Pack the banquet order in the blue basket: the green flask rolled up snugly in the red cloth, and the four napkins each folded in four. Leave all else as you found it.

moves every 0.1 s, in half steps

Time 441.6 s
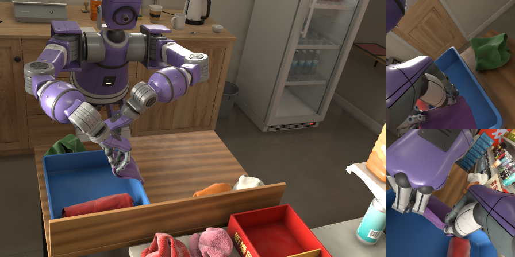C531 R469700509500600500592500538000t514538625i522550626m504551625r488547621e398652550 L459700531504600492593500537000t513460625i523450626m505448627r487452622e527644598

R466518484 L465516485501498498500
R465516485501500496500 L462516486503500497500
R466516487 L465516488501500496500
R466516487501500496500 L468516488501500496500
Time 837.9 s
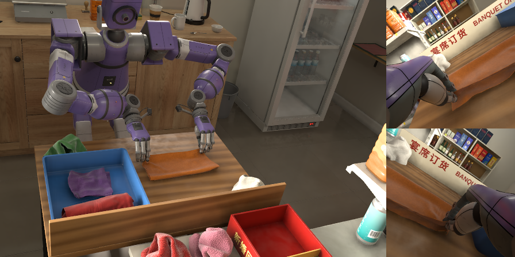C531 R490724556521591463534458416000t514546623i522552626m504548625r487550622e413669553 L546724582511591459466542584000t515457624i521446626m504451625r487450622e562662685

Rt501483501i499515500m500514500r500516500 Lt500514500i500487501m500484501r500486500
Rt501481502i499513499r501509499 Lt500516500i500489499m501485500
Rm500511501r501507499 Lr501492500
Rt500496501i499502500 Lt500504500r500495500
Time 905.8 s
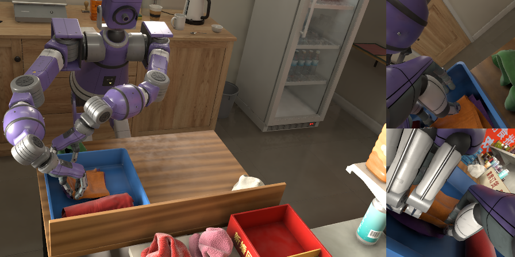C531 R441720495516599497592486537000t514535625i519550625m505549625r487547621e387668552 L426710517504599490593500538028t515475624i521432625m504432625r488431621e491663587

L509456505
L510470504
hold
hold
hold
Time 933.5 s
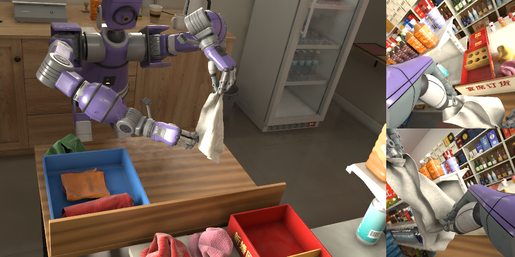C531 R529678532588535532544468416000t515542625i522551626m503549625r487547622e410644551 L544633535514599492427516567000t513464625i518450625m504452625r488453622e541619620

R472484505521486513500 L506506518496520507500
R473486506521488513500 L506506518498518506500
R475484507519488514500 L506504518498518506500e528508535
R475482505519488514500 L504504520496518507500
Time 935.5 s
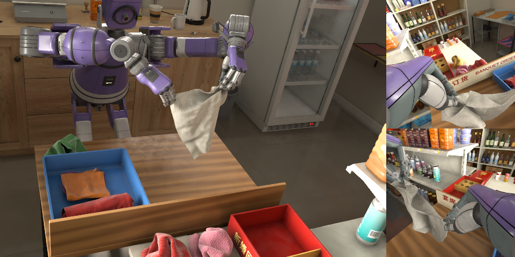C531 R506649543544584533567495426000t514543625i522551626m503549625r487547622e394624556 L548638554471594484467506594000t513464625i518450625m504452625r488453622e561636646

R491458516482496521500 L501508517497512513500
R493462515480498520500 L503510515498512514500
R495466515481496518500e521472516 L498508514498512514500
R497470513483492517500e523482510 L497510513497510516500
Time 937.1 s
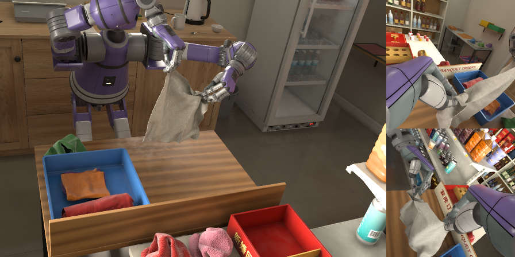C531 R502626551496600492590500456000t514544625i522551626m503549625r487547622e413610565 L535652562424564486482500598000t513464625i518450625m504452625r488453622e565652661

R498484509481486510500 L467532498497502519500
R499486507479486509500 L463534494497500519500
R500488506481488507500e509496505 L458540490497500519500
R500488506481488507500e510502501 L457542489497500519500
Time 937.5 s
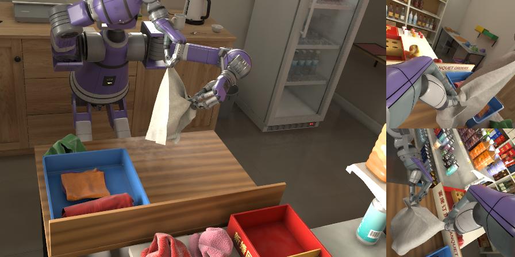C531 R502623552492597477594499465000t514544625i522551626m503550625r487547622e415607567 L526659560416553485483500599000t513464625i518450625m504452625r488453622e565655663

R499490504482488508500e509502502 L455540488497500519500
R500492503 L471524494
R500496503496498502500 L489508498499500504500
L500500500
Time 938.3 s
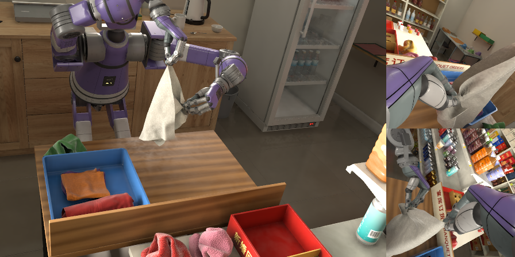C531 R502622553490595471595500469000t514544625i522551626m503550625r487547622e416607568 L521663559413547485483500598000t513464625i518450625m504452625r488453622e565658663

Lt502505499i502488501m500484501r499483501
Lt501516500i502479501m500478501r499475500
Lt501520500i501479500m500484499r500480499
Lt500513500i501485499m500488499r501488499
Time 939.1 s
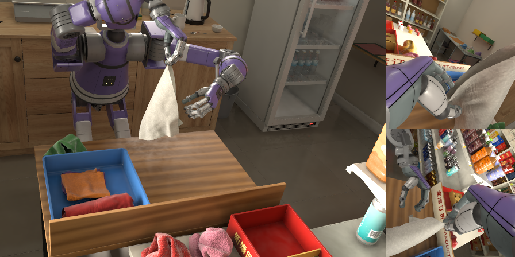C531 R502622553490595471595500469000t514544625i522551626m503550625r487547622e416607568 L521663559413547485483500599040t515481624i521426625m504426625r487425622e565657663

hold
hold
hold
hold
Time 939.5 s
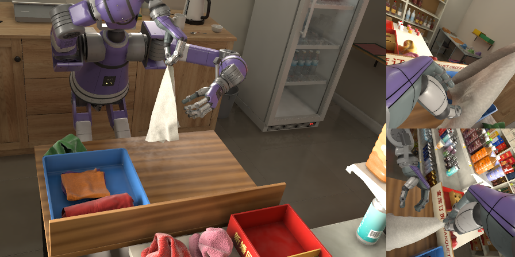C531 R502622553490595471595500469000t514544625i522551626m503550625r487547622e416607568 L521663559413547485483500599040t515481624i521426625m504426625r487425622e565657663

hold
hold
hold
hold
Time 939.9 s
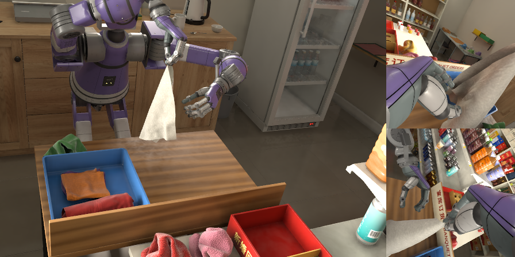C531 R502622553490595471595500469000t514544625i522551626m503550625r487547622e416607568 L521663559413547485483500599040t515481624i521426625m504426625r487425622e565657663

L502500501
L513504506
L525508514500498503500
L532508518499498504500
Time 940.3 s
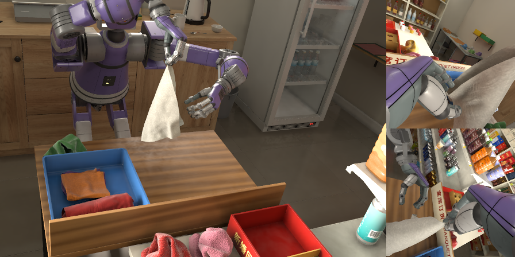C531 R502622553490595471595500469000t514544625i522551626m503550625r487547622e416607568 L525664561413546484482500598040t515481624i521426625m504426625r487425622e565658665

L532510518499498504500
L534508516499498504500
L532510518499500504500
L531510516499500504500
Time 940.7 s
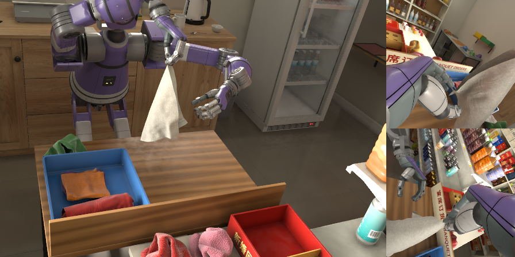C531 R502622553490595471595500469000t514544625i522551626m503550625r487547622e416607568 L531666564411543483481500598040t515481624i521426625m504426625r487425622e565659669

L532510518499498504500
L532510518499498504500
L532508518
L534510516500500503500
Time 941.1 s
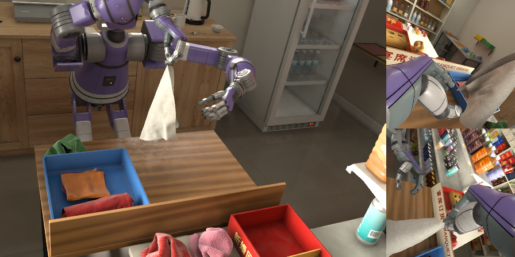C531 R502622553490595471595500469000t514544625i522551626m503550625r487547622e416607568 L538668568411541482480500598040t515481624i521426625m504426625r487425622e565659673

L531508516500500506500
L532510518500498506500
L531508516499498504500
L521506510
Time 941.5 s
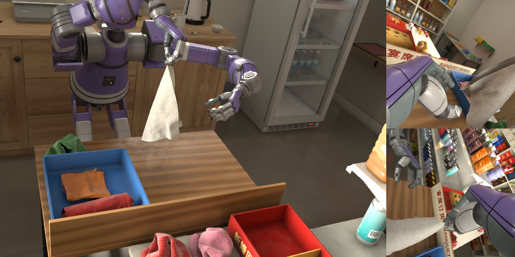C531 R502622553490595471595500469000t514544625i522551626m503550625r487547622e416607568 L545669571409537481479500598040t515481624i521426625m504426625r487425622e565659675

hold
hold
hold
hold
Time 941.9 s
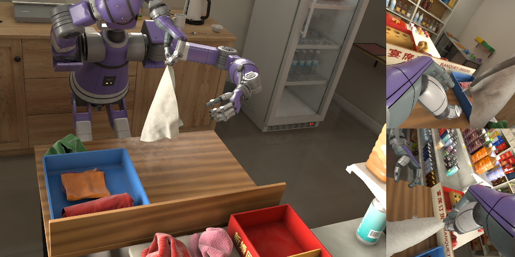C531 R502622553490595471595500469000t514544625i522551626m503550625r487547622e416607568 L545670571409537481479500598040t515481624i521426625m504426625r487425622e565659676

hold
hold
hold
hold
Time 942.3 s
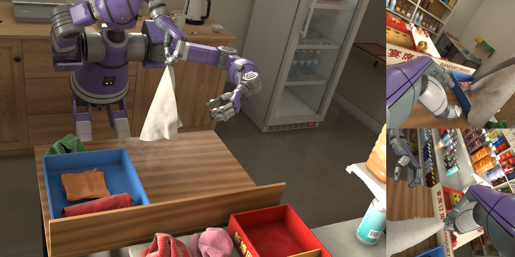C531 R502622553490595471595500469000t514544625i522551626m503550625r487547622e416607568 L545670571409537481479500598040t515481624i521426625m504426625r487425622e565659676

hold
hold
hold
hold
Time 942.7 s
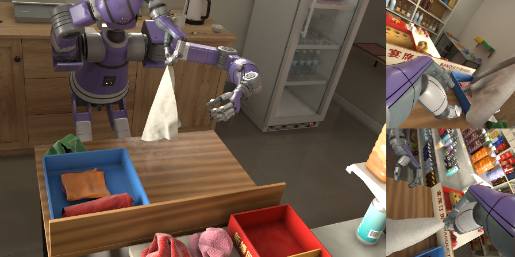C531 R502622553490595471595500469000t514544625i522551626m503550625r487547622e416607568 L545670571409537481479500598040t515481624i521426625m504426625r487425622e565659676

hold
hold
hold
hold
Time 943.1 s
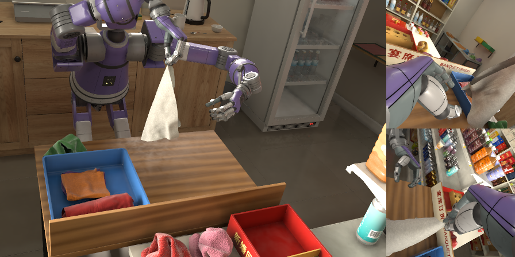C531 R502622553490595471595500469000t514544625i522551626m503550625r487547622e416607568 L545670571409537481479500598040t515481624i521426625m504426625r487425622e565659676

hold
hold
hold
hold
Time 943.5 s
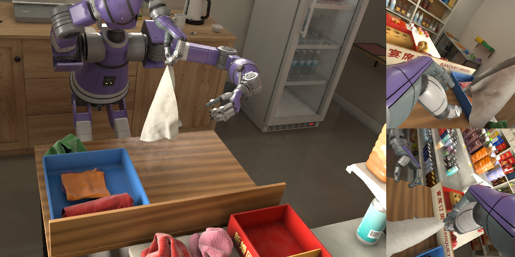C531 R502622553490595471595500469000t514544625i522551626m503550625r487547622e416607568 L545670571409537481479500598040t515481624i521426625m504426625r487425622e565659676

hold
hold
hold
hold
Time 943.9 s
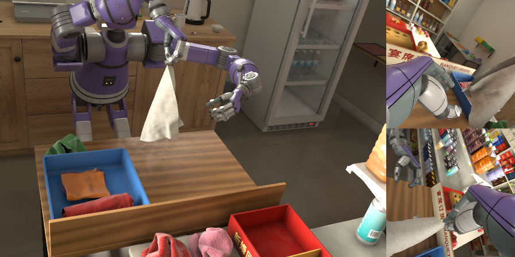C531 R502622553490595471595500469000t514544625i522551626m503550625r487547622e416607568 L545670571409537481479500598040t515481624i521426625m504426625r487425622e565659676

hold
hold
hold
hold
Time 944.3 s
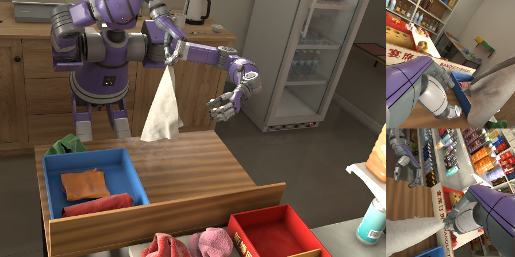C531 R502622553490595471595500469000t514544625i522551626m503550625r487547622e416607568 L545670571409537481479500598040t515481624i521426625m504426625r487425622e565659676

hold
hold
hold
hold
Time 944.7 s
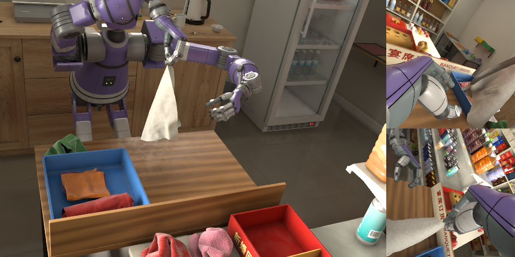C531 R502622553490595471595500469000t514544625i522551626m503550625r487547622e416607568 L545670571409537481479500598040t515481624i521426625m504426625r487425622e565659676

hold
hold
hold
R498502499498500493500
R496502499495500485500e477518480
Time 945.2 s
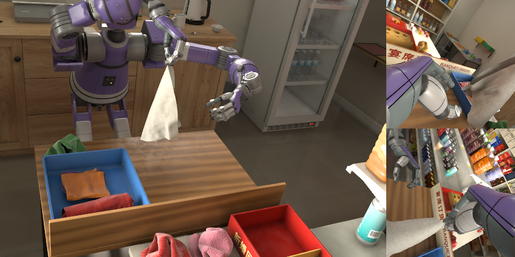C531 R502622552493595470595497469000t514544625i522551626m503550625r487547622e415608567 L545670571409537481479500598040t515481624i521426625m504426625r487425622e565659676

R494500500493498481500
R494500500494500482500e474524478
R496500502494500482500
R496500499494500482500
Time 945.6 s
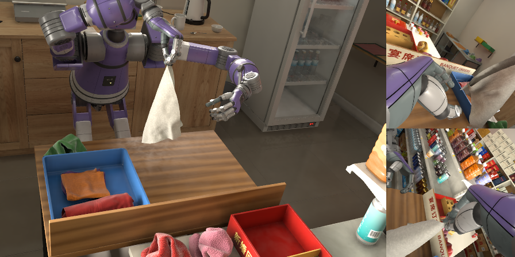C531 R501622553506594465594483469000t514544625i522551626m503549625r487547622e409612563 L545670571409537481479500598040t515481624i521426625m504426625r487425622e565659676

R496500499494500482500
R494500500494500482500
R494502500493500481500
R496500499493500481500
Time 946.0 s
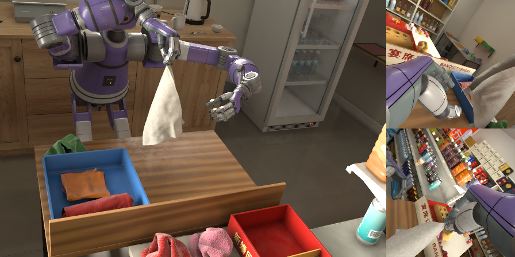C531 R501622552518590461590469471000t514544625i522551626m503549625r487547622e403615560 L545670571409537481479500598040t515481624i521426625m504426625r487425622e565659676

R496502499494500482500
R497502500496500483500
R497500500496500489500
hold
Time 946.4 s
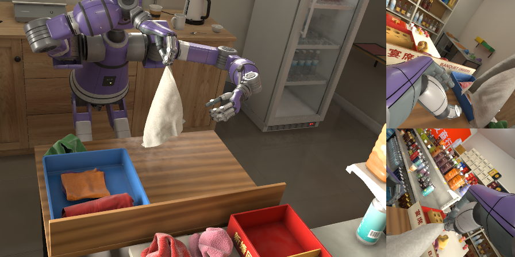C531 R500622552527587458587459472000t514544625i522551626m503549625r487547622e399618558 L545670571409537481479500598040t515481624i521426625m504426625r487425622e565659676

hold
hold
hold
hold
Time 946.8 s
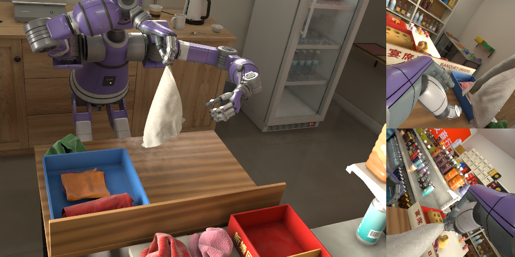C531 R500622552527587458587459472000t514544625i522551626m503549625r487547622e399618558 L545670571409537481479500598040t515481624i521426625m504426625r487425622e565659676

hold
hold
hold
hold
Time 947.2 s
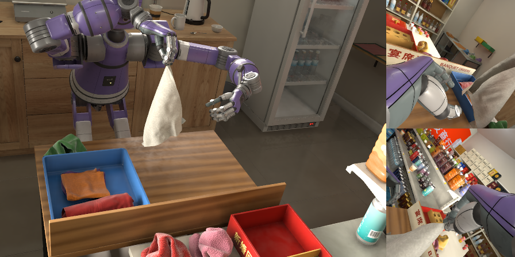C531 R500622552527587458587459472000t514544625i522551626m503549625r487547622e399618558 L545670571409537481479500598040t515481624i521426625m504426625r487425622e565659676

hold
hold
hold
hold
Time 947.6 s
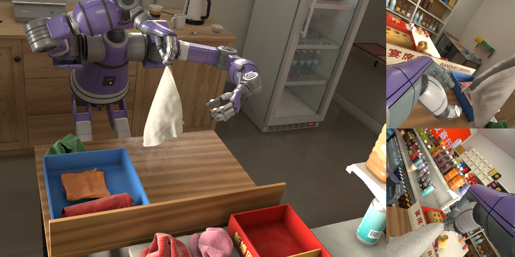C531 R500622552527587458587459472000t514544625i522551626m503549625r487547622e399618558 L545670571409537481479500598040t515481624i521426625m504426625r487425622e565659676

hold
hold
R500500500500506500500 L491504489499494502500t500495500i500503500m500504500r500504500
R498500499500512500500 L481510479496490505500t500494500i500504500m500505500r500505500
R498500499500514500500 L478514473495488506500t500494500i500504500m500505500r500505500
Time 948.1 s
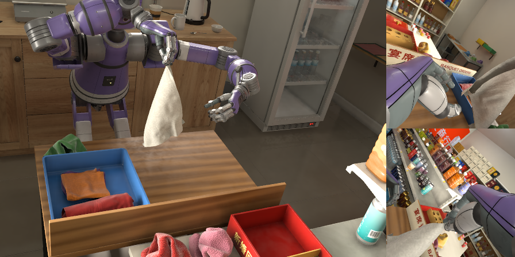C531 R500622552525587457586459468000t514544625i522551626m503549625r487547622e400617559 L543670569410536477476501597033t515477624i521428625m504429625r487428622e565660676

R498500499500516500500 L478514473495486506500t500496500i500504500m500504500r500505500
R498500499500516500500 L477512472493486505500t500500499i500499500m501500500
R498500499500514500500 L478512473493486505500t500495499i500502500m500501500
R500500497500514500500 L478512473495488506500t500499500m500501500
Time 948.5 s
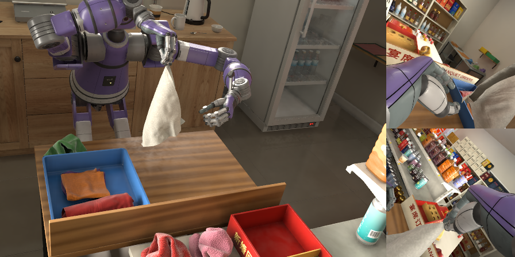C531 R500622552521587455582459459000t514544625i522551626m503549625r487547622e402615560 L539673563411531467467504594027t515474624i521430625m504432625r487433622e564661675

R500500497500516500500 L477512472495488506500t500498500i500502500
R500500497500516500500 L477512472495486506500t501492498i500505499m500503499
R498500499500516500500 L478512473495486506500t500499500i500501500m500501500
R498500499500516500500e519498503 L478512473495488506500t500494499i500504499m500502499
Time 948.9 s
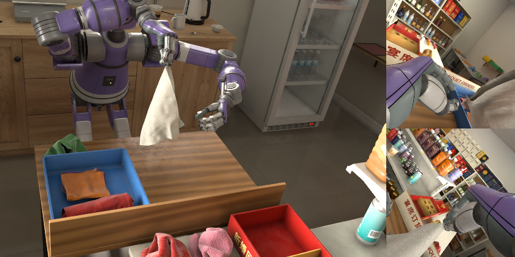C531 R499622551516587453577459450000t514544625i522551626m503549625r487547622e404613562 L534675557413526458458506591018t516468623i521435625m504434625r487433622e564664673

R498498499500516500500 L477512472493488505500t499505502i500499501m500499501e498526487
R500500497500514500500 L478514473495486503500e496530486
R500500497500514500500 L475512473495486506500t500505501
R498500499498516499500 L477510472495486506500t500502500
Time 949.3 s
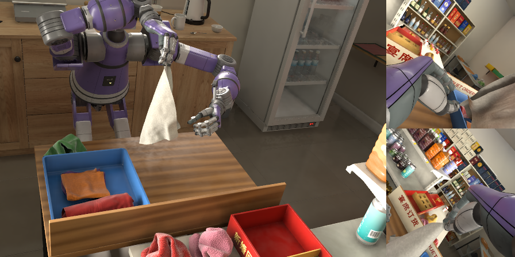C531 R499622550511587452571460442000t514544625i522551626m503549625r487547622e408612563 L529677551417521449450508586023t515472625i521434626m504434626r487433622e564669670

R498500499498514499500 L480510474495488506500
R498500499499510502500 L488506484
Rm501495498 L494504495
hold
